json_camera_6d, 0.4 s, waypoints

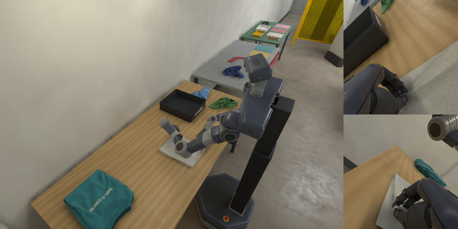R 231 257 1496, -21 91 36, -52 21 -83, 0, tips 18 46 122, 25 57 126, 4 52 124, -10 42 59, -21 40 52. L 20 180 1596, -2 80 60, -56 49 -67, 0, tips 17 -45 122, 22 -58 126, 4 -53 124, -10 -41 58, -21 -40 52. Base. Camera 1987, 0 -77 -64
{"right": {"position": [0.231, 0.257, 1.496], "rotation": [0.827, 0.359, -0.433, -0.523, 0.207, -0.827], "gripper": 0.000, "thumb": [0.018, 0.046, 0.122], "index": [0.025, 0.057, 0.126], "middle": [0.004, 0.052, 0.124], "ring": [-0.010, 0.042, 0.059], "little": [-0.021, 0.040, 0.052]}, "left": {"position": [0.020, 0.180, 1.596], "rotation": [0.828, 0.353, -0.436, -0.561, 0.490, -0.667], "gripper": 0.000, "thumb": [0.017, -0.045, 0.122], "index": [0.022, -0.058, 0.126], "middle": [0.004, -0.053, 0.124], "ring": [-0.010, -0.041, 0.058], "little": [-0.021, -0.040, 0.052]}, "base": [0.000, 0.000, 0.000]}

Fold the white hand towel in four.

{"right": {"position": [0.235, 0.255, 1.499], "rotation": [0.827, 0.359, -0.433, -0.523, 0.207, -0.827], "gripper": 0.020, "thumb": [0.014, 0.028, 0.125], "index": [0.023, 0.064, 0.125], "middle": [0.007, 0.065, 0.125], "ring": [-0.010, 0.041, 0.065], "little": [-0.021, 0.039, 0.059]}, "left": {"position": [0.024, 0.178, 1.599], "rotation": [0.828, 0.351, -0.437, -0.561, 0.508, -0.654], "gripper": 0.022, "thumb": [0.014, -0.028, 0.125], "index": [0.024, -0.064, 0.126], "middle": [0.007, -0.064, 0.126], "ring": [-0.010, -0.041, 0.064], "little": [-0.022, -0.040, 0.057]}, "base": [0.000, 0.000, 0.000]}
